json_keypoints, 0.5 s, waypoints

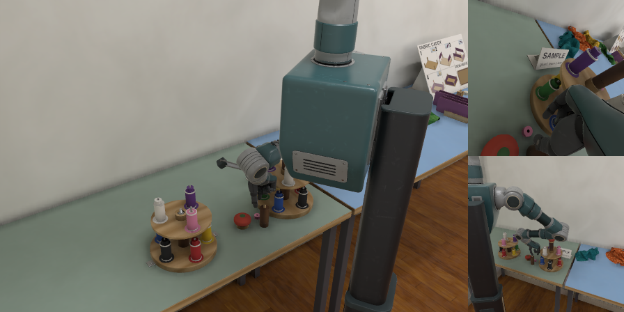R 297 -274 73, -1 0 -100, 8 -100 0, 16, tips 15 25 124, 15 68 126, 7 44 74, -10 40 66, -22 39 59. Base. Camera -110 793 885, 36 -79 -50, -91 -41 -1
{"arm": {"points": [297.5, -273.6, 193.3, 295.4, -255.5, 73.3, 298.2, -291.5, 73.2], "thumb": [14.8, 24.8, 124.3], "index": [14.7, 68.3, 125.8], "middle": [6.5, 43.7, 74.2], "ring": [-10.1, 40.0, 66.0], "little": [-21.6, 39.5, 59.5]}, "base": [0.0, 0.0, 0.000]}

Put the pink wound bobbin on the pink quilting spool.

{"arm": {"points": [297.2, -273.7, 134.2, 295.1, -255.4, 14.2, 297.9, -291.6, 14.2], "thumb": [14.5, 24.1, 124.3], "index": [14.5, 68.0, 125.8], "middle": [6.5, 43.8, 74.4], "ring": [-10.1, 40.2, 65.5], "little": [-21.5, 38.8, 59.7]}, "base": [0.0, 0.2, 0.000]}
